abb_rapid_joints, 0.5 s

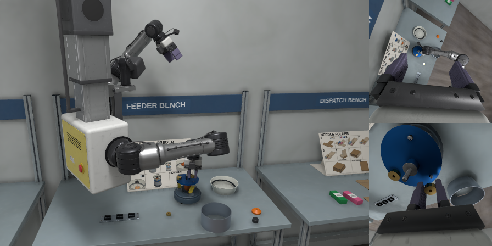R joints 94 22 -114 96 91 -67 -150, 516 -67 171, 0 0 -100, 68 -73 0, 24. L joints 135 18 -71 71 105 -99 51, 470 45 803, 50 -32 -80, -27 -94 20, 94. Torso joints 450. Base. Camera -470 -1156 922, 62 73 -29, 77 -64 2
T_ROB_R: MoveAbsJ [93.6,21.6,-113.7,95.7,91.5,-67.4,-149.7], vmax, fine, tool0;
T_ROB_R: g_MoveTo 23.9;
T_ROB_L: MoveAbsJ [134.5,18.3,-71.4,70.7,104.9,-99.5,51.5], vmax, fine, tool0;
T_ROB_L: g_MoveTo 94.0;
Set_torso [450.4];
Set_base [0.0,0.0,0.0];

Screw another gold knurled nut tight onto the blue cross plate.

T_ROB_R: MoveAbsJ [93.2,21.1,-113.2,93.9,91.7,-67.8,-155.9], vmax, fine, tool0;
T_ROB_R: g_MoveTo 0.3;
Set_base [-0.2,0.2,0.0];
